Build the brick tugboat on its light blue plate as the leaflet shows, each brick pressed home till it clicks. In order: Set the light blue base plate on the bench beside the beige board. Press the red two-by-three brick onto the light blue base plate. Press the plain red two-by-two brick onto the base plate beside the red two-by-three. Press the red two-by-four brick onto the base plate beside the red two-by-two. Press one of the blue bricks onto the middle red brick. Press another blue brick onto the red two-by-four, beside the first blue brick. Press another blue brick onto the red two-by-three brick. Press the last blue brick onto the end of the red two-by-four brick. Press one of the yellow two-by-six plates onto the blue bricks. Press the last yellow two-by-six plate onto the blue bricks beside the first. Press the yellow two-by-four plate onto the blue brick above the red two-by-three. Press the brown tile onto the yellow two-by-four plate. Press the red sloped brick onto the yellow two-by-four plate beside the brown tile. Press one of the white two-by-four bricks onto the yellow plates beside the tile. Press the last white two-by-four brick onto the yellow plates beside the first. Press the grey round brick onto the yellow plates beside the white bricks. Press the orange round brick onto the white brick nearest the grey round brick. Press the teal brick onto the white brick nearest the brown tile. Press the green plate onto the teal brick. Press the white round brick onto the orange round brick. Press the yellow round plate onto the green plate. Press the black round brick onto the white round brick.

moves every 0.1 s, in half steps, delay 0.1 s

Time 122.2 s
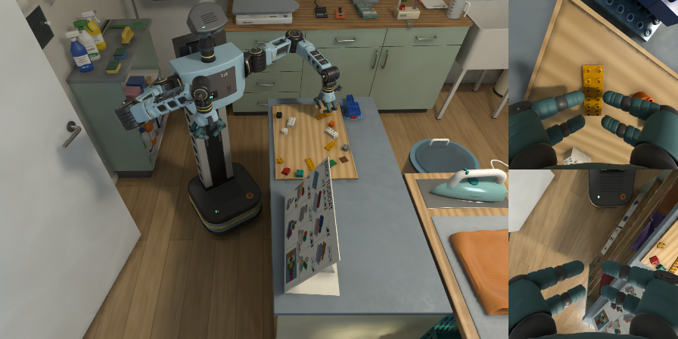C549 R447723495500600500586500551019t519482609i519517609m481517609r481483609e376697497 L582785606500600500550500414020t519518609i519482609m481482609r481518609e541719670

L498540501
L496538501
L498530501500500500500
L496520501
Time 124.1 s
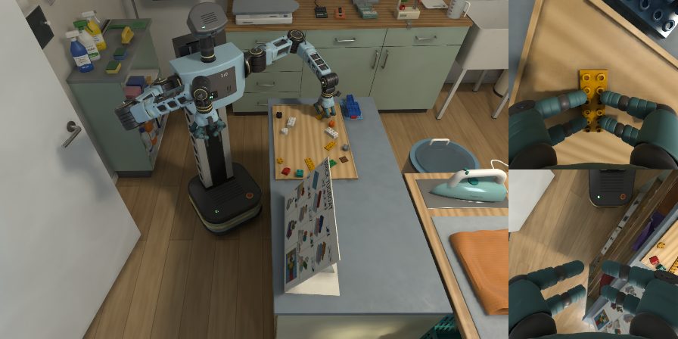C549 R447723495500600500586500551019t519482609i519517609m481517609r481483609e376697497 L582791606500600500550500413014t519515609i519485609m481485609r481516609e542719669

L537416507500472500500i500506496
L578424513500444500500t500496497m500506496r500494496
L618444517500418500500i500507496
L645468521500398500500
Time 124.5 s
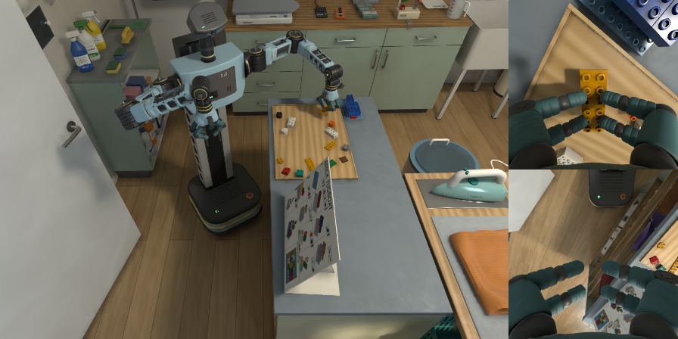C549 R447723495500600500586500551019t519482609i519517609m481517609r481483609e376697497 L587781607500600500561500421014t519515609i519485609m481485609r481516609e542720669

L657482523500390500500
L648492522499394498500
L630498520501406497500
L594510515502430495500
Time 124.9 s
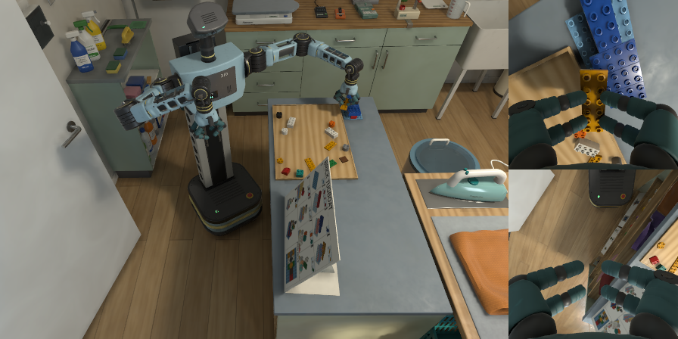C549 R447723495500600500586500551019t519482609i519517609m481517609r481483609e376697497 L614777610498600499596502473014t519515609i519485609m481485609r481515609e553717653

L560518511502454495500
L531516507
hold
hold
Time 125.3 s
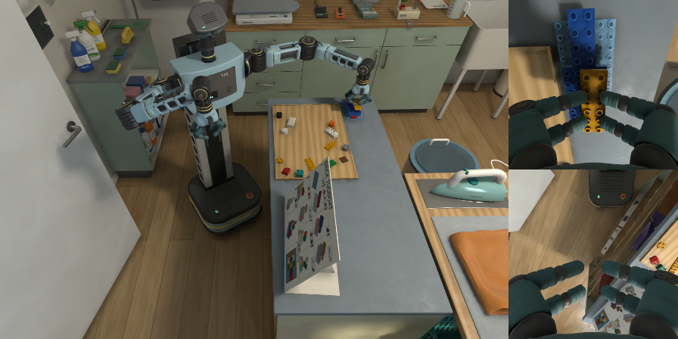C549 R447723495500600500586500551019t519482609i519517609m481517609r481483609e376697497 L624779612499600500600501497014t519515609i519485609m481485609r481515609e556717647

hold
hold
L497508499499498498500
L497516497
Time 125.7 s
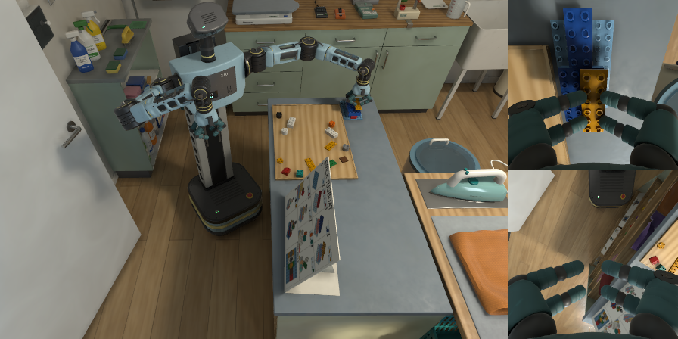C549 R447723495500600500586500551019t519482609i519517609m481517609r481483609e376697497 L625780612500600500600500499014t519515609i519485609m481485609r481515609e556717647

L497518497
L497516497
L497518499
L496522500
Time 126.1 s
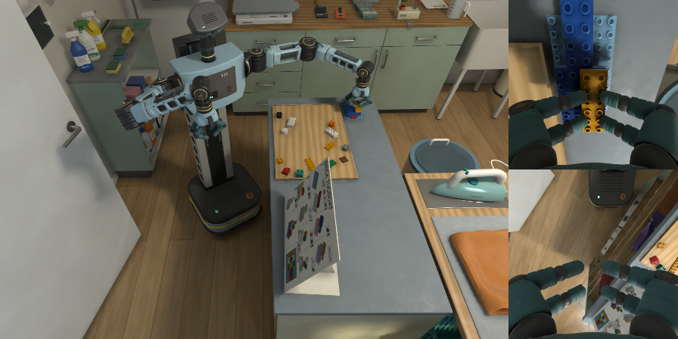C549 R447723495500600500586500551019t519482609i519517609m481517609r481483609e376697497 L625783612500600500600500500014t519516609i519485609m481485609r481516609e556718647

L498532501
L498538501
L498538501
hold
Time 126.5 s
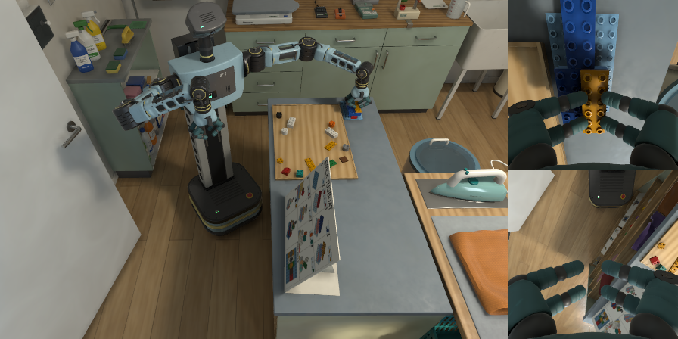C549 R446723495500600500586500551019t519482609i519517609m481517609r481483609e376697497 L624784611501600500600499500015t519517607i519486607m481486607r481517608e557718646

L500522500
L501512502501500502500
L501506502
L500500500
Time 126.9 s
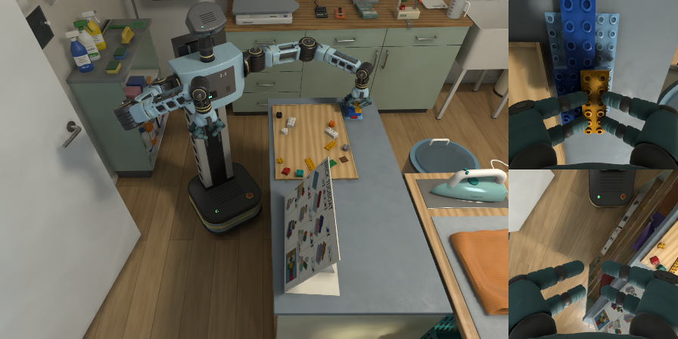C549 R446724495500600500586500551019t519482609i519517609m481517609r481483609e376697497 L624784611501600500600499500015t519516608i519486607m481486607r481516608e557718646

L498498501
hold
L498500501
hold
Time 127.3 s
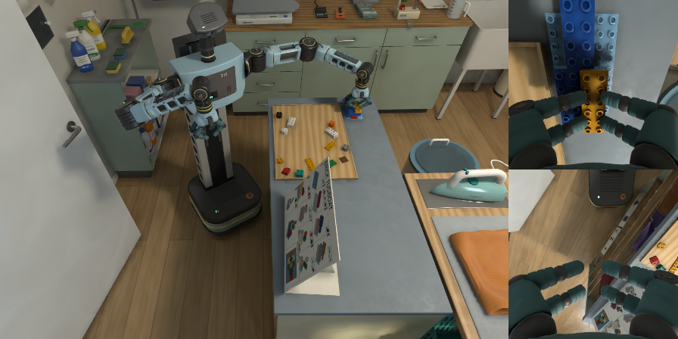C549 R447723495500600500586500551019t519482609i519517609m481517609r481483609e376697497 L624784611501600500600499500014t519516608i519485608m481485608r481516608e556718646

hold
Lt500496498i500505497m500505497r500495497
Lt500499499i500502499m500502499r500498499
L497498499t500501500i500499500m500499500r500501500
L494480496t500502500i500498500m500498500r500502500
L485462484501500502500
L465456454501496502500i500498500m500498500r500501500
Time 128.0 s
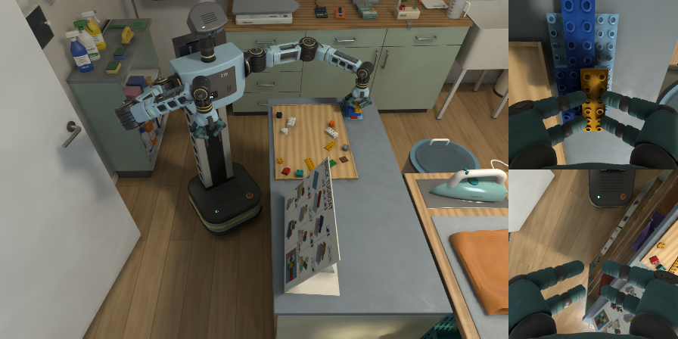C549 R447723495500600500586500551019t519482609i519517609m481517609r481483609e376697497 L624782611501600500600499500017t519517608i519484608m481484608r481517608e556718647

L438464419501492502500
L415482387500490500500m500499501
L400498365500488500500i500499501r500501501
L392508355500488500500t500500501
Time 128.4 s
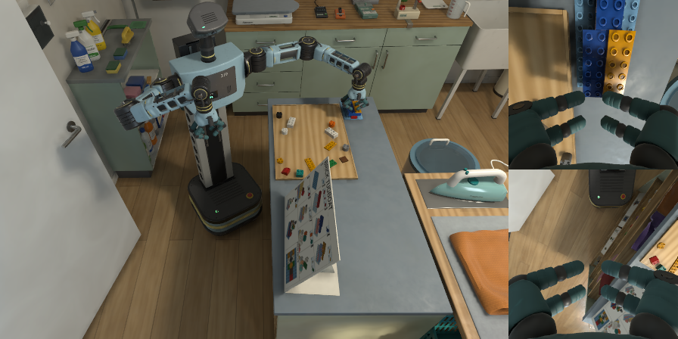C549 R447723495500600500586500551019t519482609i519517609m481517609r481483609e376697497 L615778598501600500600499504019t519518608i519483608m481483609r481517608e556717647

Re502502499 L388512350499488503500e517494450
L388514348499488503500
L388512348499488503500
L386512349498486501500
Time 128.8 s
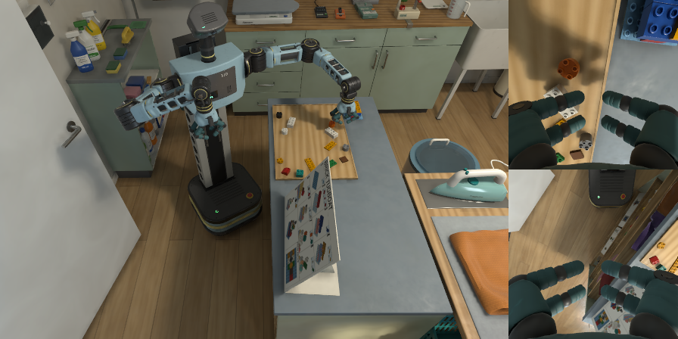C549 R447723495500600500586500551019t519482609i519517609m481517609r481483609e376697497 L595780571501600501599499511019t519518609i519482609m481482609r481518609e559716638

L386514349498486501500
L386514349498486501500
L386514349498488501500
L388514348498488501500e495500365
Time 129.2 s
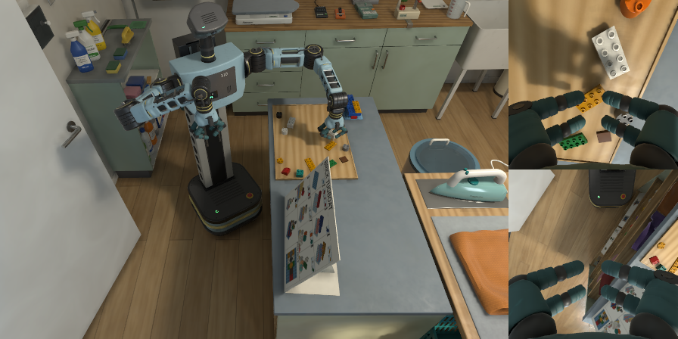C549 R447723495500600500586500551019t519482609i519517609m481517609r481483609e376697497 L580782550501600501598499518019t519518609i519482609m481482609r481518609e561716626

L388514350498488501500e484502358
L394516359498488501500e473502363
L404520374498490501500
L427526406498492501500
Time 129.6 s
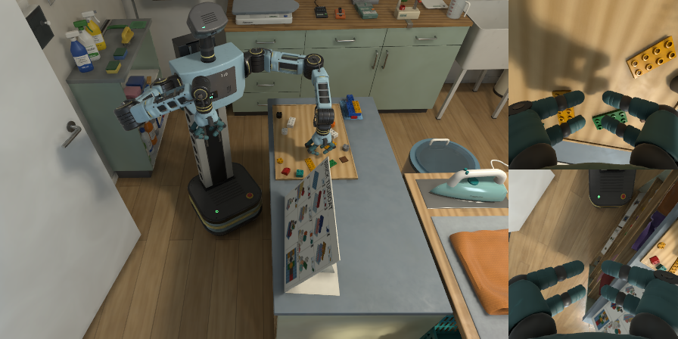C549 R447723495500600500586500551019t519482609i519517609m481517609r481483609e376697497 L561785524500600501597500525019t519518609i519482609m481482609r481518609e557717599

L450528438
L474522467
L488514485
hold
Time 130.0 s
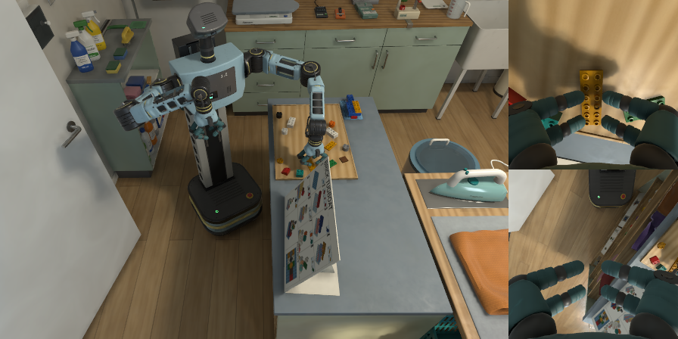C549 R447723495500600500586500551019t519482609i519517609m481517609r481483609e376697497 L555789516500600501596500527019t519518609i519482609m481482609r481518609e554718592

hold
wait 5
L500498504
hold
hold
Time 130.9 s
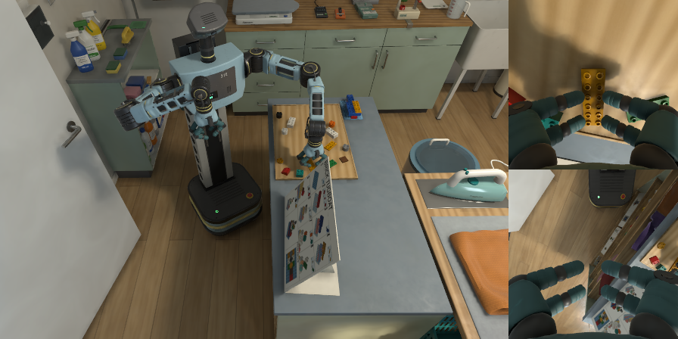C549 R447723495500600500586500551019t519482609i519517609m481517609r481483609e376697497 L555789516500600501596500527019t519518609i519482609m481482609r481518609e554719591

hold
hold
L500508500498498501500
L501516497
L500520500
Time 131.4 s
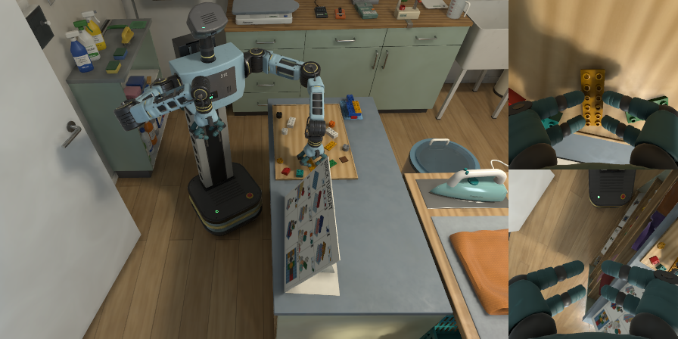C549 R447723495500600500586500551019t519482609i519517609m481517609r481483609e376697497 L555790516500600500596500528019t519518609i519482609m481482609r481518609e554719591

L500518500
L499512503499500498500
hold
hold
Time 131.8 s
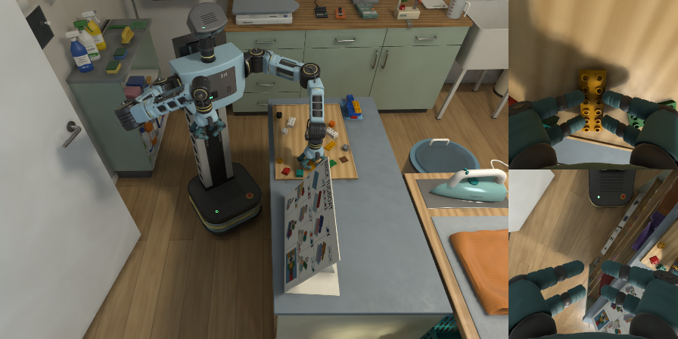C549 R447723495500600500586500551019t519482609i519517609m481517609r481483609e376697497 L555793516500600500596500528019t519518609i519482609m481482609r481518609e554720591

hold
Lt500495500m500505500r500495500
hold
Lt500495500m500505500r500495500
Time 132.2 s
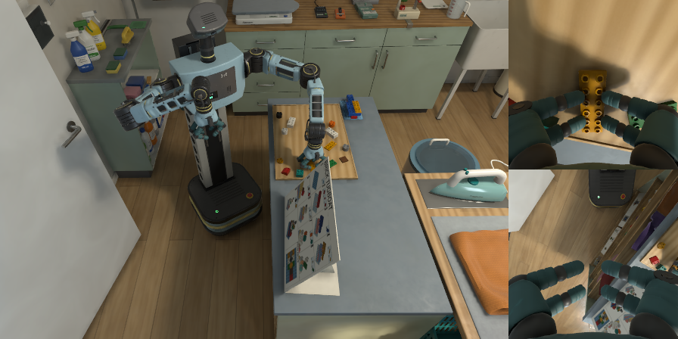C549 R447723495500600500586500551019t519482609i519517609m481517609r481483609e376697497 L555793516500600500596500528018t519516610i519482609m481484609r481516609e554720591

Lt500501500m500499500r500495500
Lt500499499i500502499m500502498r500498498
Lt500498498i500505498m500505497r500496497
Lt500495497i500507496m500508495r500494495
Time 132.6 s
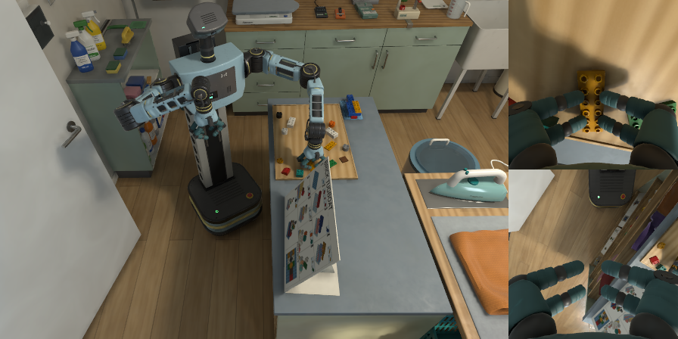C549 R447723495500600500586500551019t519482609i519517609m481517609r481483609e376697497 L555793516500600500596500528015t519514609i519483609m481485609r481514609e554720591

Li500507496m500508495r500493495
L499498503
L501480504
L504460511
L522444541500502500500
L544442575500506500500
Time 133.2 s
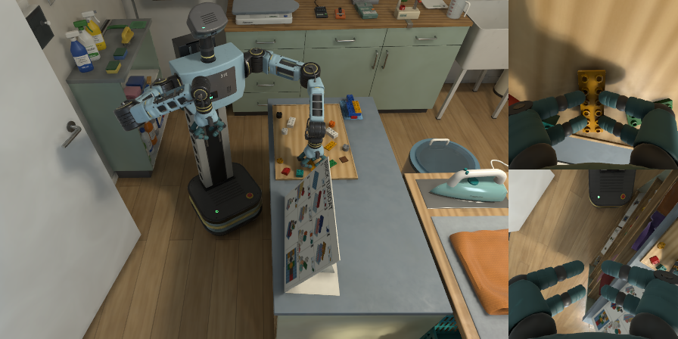C549 R447723494500600500586500551019t519482609i519517609m481517609r481483609e376697497 L556789517500600500596500528014t519514609i519483609m481485609r481514609e555718593

L567452611500510500500
L581468638501512502500
L591478651503512501500
L593482657503514501500
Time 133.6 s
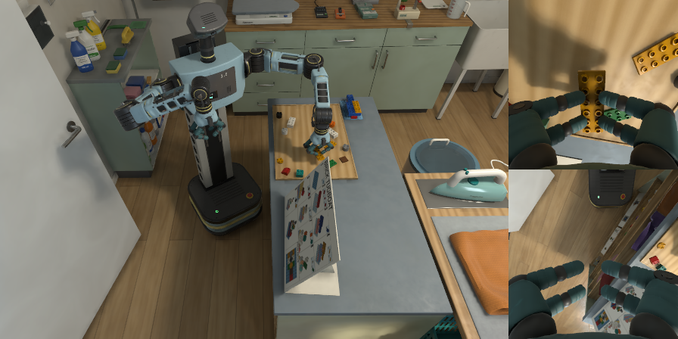C549 R447723495500600500586500551019t519482609i519517609m481517609r481483609e376697497 L566782533500600499597500523014t519514609i519483609m481485609r481514609e561716613

L594484659503514501500
L594484659502514499500
L594484659502514499500
L594484659502514499500
